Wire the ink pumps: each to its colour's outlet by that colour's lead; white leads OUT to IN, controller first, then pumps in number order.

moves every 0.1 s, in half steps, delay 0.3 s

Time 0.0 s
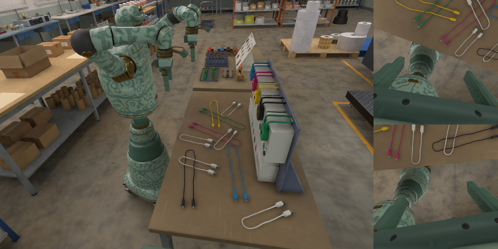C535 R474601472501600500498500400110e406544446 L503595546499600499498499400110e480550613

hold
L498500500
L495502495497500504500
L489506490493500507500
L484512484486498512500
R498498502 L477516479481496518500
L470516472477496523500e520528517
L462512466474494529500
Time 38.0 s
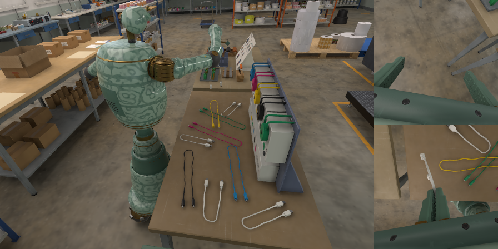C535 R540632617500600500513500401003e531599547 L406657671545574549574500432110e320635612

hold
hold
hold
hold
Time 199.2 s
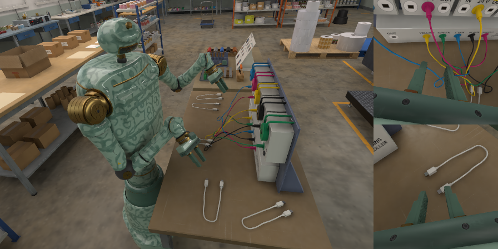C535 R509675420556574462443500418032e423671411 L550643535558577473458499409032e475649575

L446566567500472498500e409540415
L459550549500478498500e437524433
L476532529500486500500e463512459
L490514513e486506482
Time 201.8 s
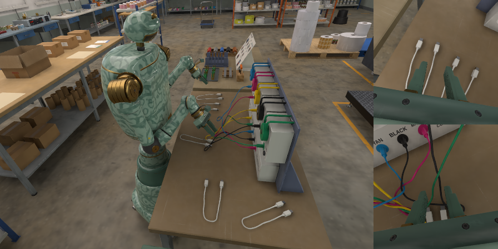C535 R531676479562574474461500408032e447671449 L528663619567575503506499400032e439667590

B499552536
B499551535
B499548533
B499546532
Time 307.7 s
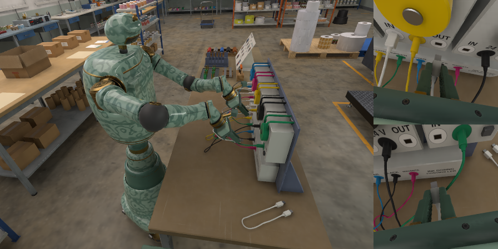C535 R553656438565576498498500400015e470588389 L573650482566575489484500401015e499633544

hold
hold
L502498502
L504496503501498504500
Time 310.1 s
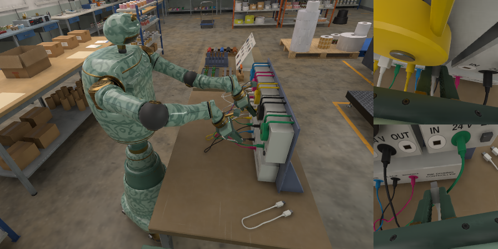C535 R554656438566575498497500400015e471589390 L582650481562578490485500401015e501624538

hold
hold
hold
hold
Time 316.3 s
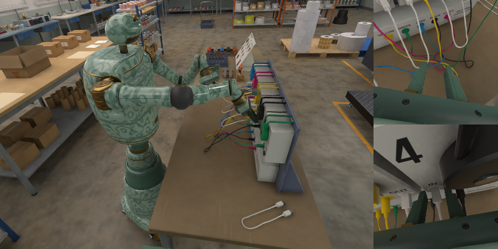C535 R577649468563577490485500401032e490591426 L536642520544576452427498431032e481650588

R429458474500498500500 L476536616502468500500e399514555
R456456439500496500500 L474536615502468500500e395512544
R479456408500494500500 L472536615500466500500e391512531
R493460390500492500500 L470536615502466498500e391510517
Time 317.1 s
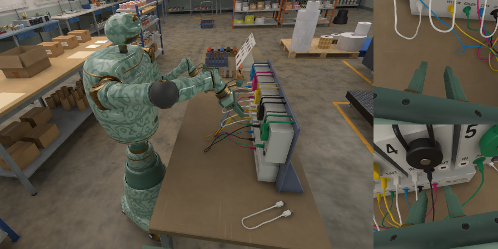C535 R557631452564576493489500401032e476576401 L526656565562575476464499407032e441657608

R498530385500492500500 L489512537
R499546391498492498500 L496504516500496500500
R499558395498492498500
R497568405500494498500 L500500500
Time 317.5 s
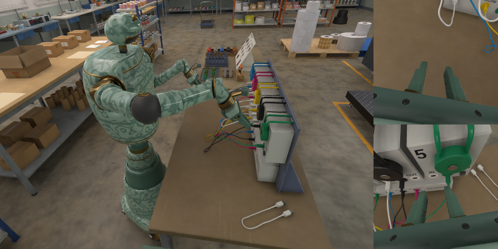C535 R557630428565576497496500400032e464580385 L521662584565575487481500402032e424658606

R497576407500494500500
R498582413500494500500e484534488
R500586415498494498500
R499588419498494498500
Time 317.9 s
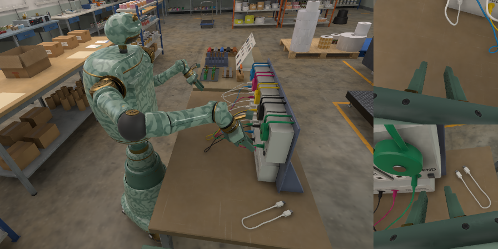C535 R558641406566575501501500400032e455589377 L520662586566575488482500402032e423658606

R497588423500494500500
R498582429500494500500
R497576437
R498552459498496498500
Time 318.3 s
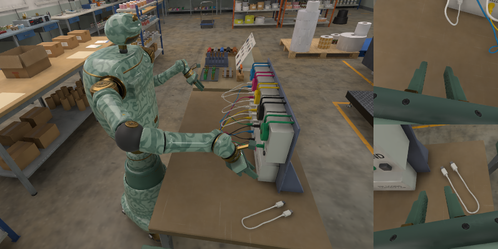C535 R558659388566575504506500400032e453598375 L520662586566575488482500402032e423658606

R499528480
R501508492
R500502498
hold
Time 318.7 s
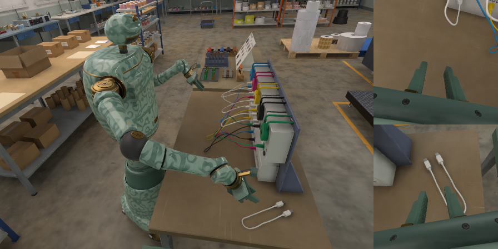C535 R558675375567574506509500400032e454607377 L520662586566575488482500402032e423658606

hold
hold
hold
R500498502
hold
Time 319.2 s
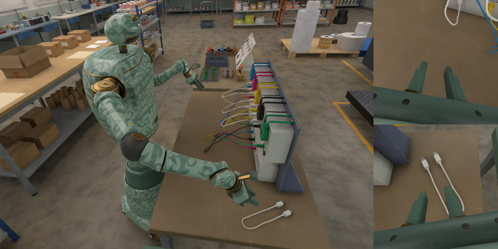C535 R558676374567574506509500400032e454609377 L520662586566575488482500402032e423658606

R500498502
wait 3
B500497503
B502488510
B504476520
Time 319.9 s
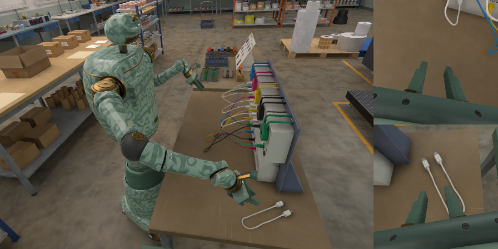C535 R558676375567574506509500400032e454608377 L520662586566575488483500402032e423658606

B506464530
B508455538
B510449543
B510446546
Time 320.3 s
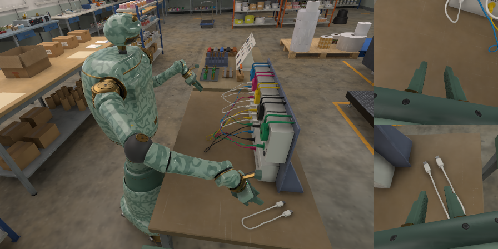C535 R563676374567574508513500401032e457608373 L517663584566575491486500401032e420658601

B510447546
B509452542
B508459534
B505469526
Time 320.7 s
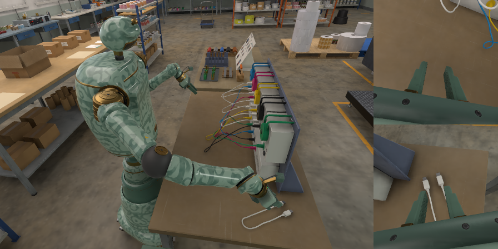C535 R579676372565574517526500403032e473608359 L507662574567575499499500400032e409658581

B503482515
hold
hold
hold
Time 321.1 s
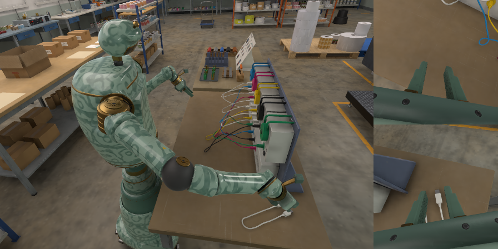C535 R591676372563574523534500406032e489608349 L501662566566575506508500400032e402658562

hold
hold
R500506498
R500518500
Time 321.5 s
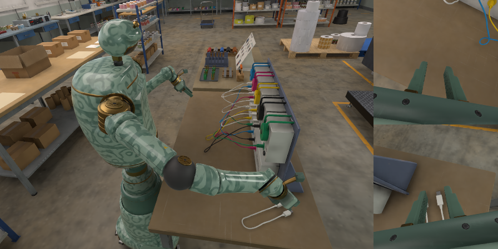C535 R592676373563574523535500406032e490608348 L500662567566575506509500400032e401658561

R500542500
R500562500
R500568498
R498560500
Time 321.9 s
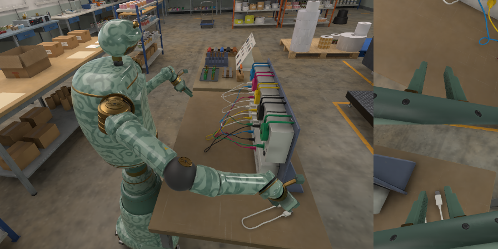C535 R592679372563574523535500406032e491610348 L500662567566575506509500400032e401658561

R498540500500500500500
R500520500
R500506500
hold
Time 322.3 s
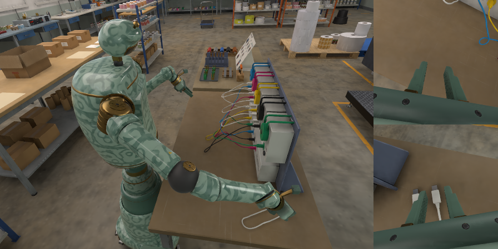C535 R592692372563574523535500406032e492618353 L500662567566575506509500400032e401658561

hold
R500502502
R501506504
R503512506
R503518508
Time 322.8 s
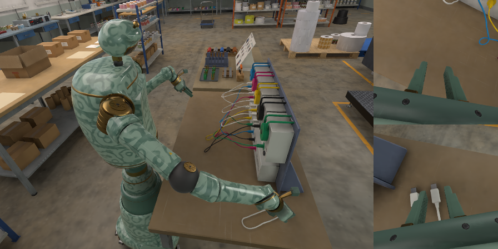C535 R592693372563574523535500406032e492621355 L500662567566575506509500400032e401658561

R501520504
R500518500
R498512500
R500506500
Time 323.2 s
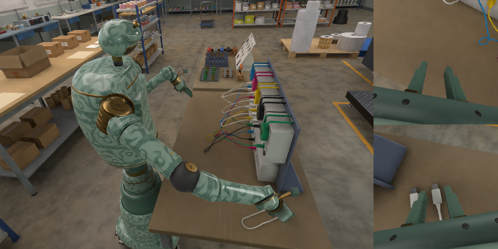C535 R592696373563574524535500406032e493623357 L500662567566575506509500400032e401658561

R500502500
hold
hold
R498500500500500502468
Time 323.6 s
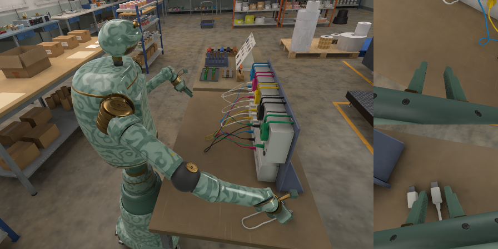C535 R592699373563574523535500406032e493625359 L500662567566575506509500400032e401658561

hold
hold
hold
hold
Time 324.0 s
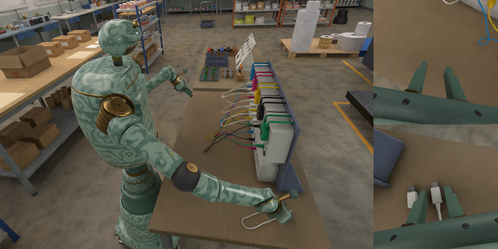C535 R592699373562574523535500406017e493625359 L500662567566575506509500400032e401658561

hold
R494496501
R481492503
R454482508498502498500e480444443
R427472514
R412460520502500502500
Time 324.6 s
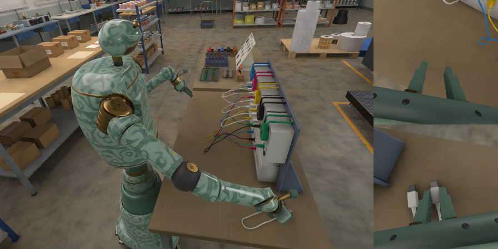C535 R592699374562575523535500406015e493625359 L500662567566575506509500400032e401658561

R420444525
R440422528
R453404530
R463392533
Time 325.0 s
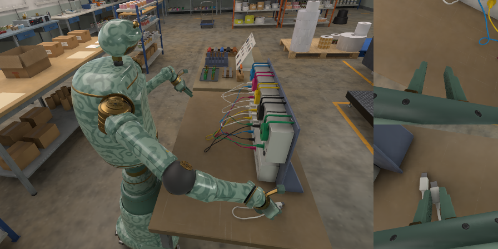C535 R580694376563574522534499406015e488611346 L500662567566575506509500400032e401658561

R465388533
R465388533502500500500
R465390531
R465390533
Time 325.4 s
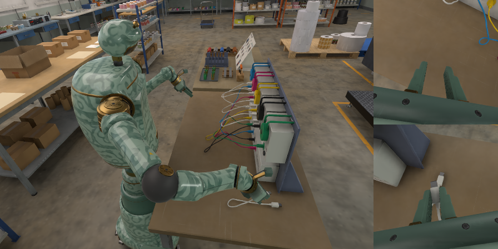C535 R568675382563575522534500406015e477603336 L500662567566575506509500400032e401658561

R463392535
R458394539
R454398542e491466495
R449400547
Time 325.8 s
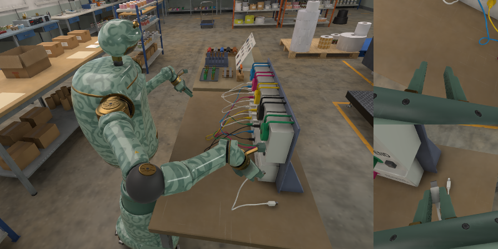C535 R561652388563575523534500406015e471596331 L500662567566575506509500400032e401658561

R447402549500500500500
R445404549
R445404549
R445404549
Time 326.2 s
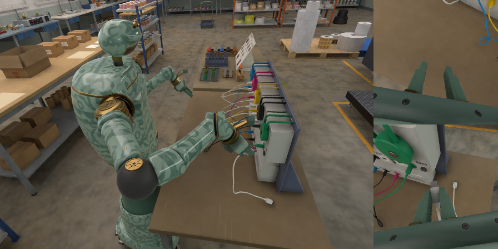C535 R551631397563574523534500406015e468590330 L500662567566575506509500400032e401658561

R444406553
R443418563500502500500
R442434571500506500500e535428541
R448452586500512500500e546412561
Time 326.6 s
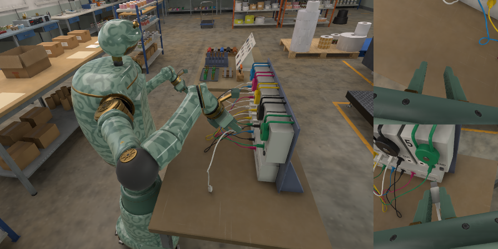C535 R539612406563574522534500406015e469583331 L500662567566575506509500400032e401658561

R458466597500516500500
R477478608500518500500
R496484613502520500500
R512490613502520500500
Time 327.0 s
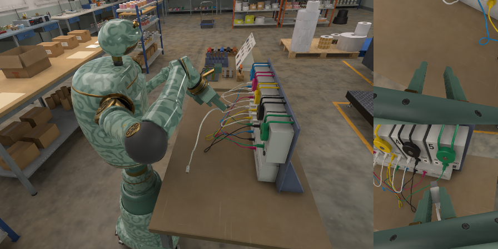C535 R527599420564574519529500404015e477569340 L500662567566575506509500400032e401658561

R523492610500520498500
R533496608500520498500
R542500607502520498500
R552504602502520498500
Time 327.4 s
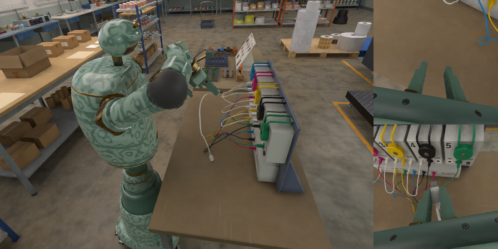C535 R525596443566575510515500401015e488550365 L500662567566575506509500400032e401658561

R559506595502520498500
R571510587502518498500
R580514576500516498500
R586518563500512498500
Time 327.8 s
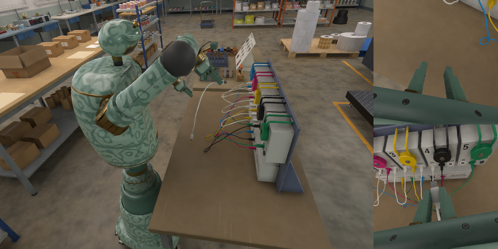C535 R533596465567574499500499400015e493544394 L500662567566575506509500400032e401658561

R584520546502510498500
R565514529502508498500
R538508513
R516502502
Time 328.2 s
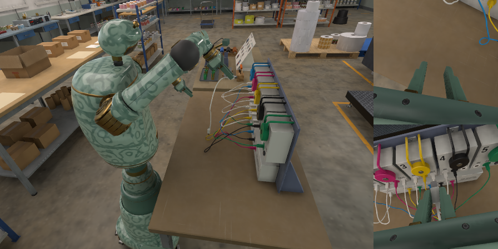C535 R548599482566574490487499401015e497551417 L500662567566575506509500400032e401658561

hold
hold
hold
R500500500
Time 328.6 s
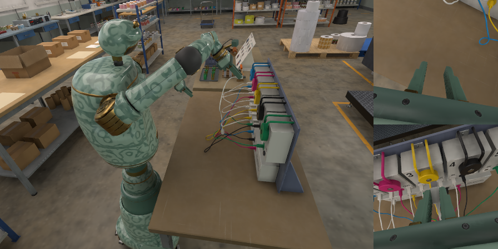C535 R557601487566574489483500401015e498558424 L500662567566575506509500400032e401658561

hold
B499499497
B494495486
B486489468
